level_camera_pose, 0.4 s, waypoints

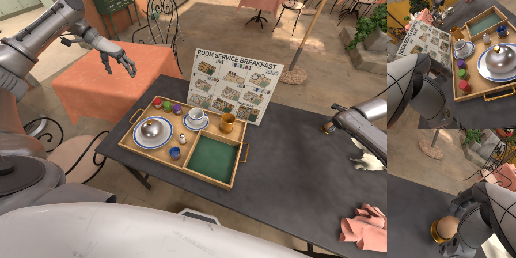R 695 600 447, 0 100 0, 71 0 70, 61, tips 12 13 134, 26 91 136, 7 89 135, -11 44 71. L -333 406 603, 0 100 0, -100 0 9, 95, tips 10 5 134, 26 -106 136, 6 -107 135, -11 -44 71. Base. Head 14 54. Camera 1458, 0 82 58, 100 0 0
R674650362500600500571500570061t500500500i500500500m500500500r500500500 L417602401500600500400500509095t500500500i500500500m500500500r500500500 B500500500 E500500

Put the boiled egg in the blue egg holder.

R674650362500600500571500570056t501503500i500496500m500496500r500500501 Li500499500
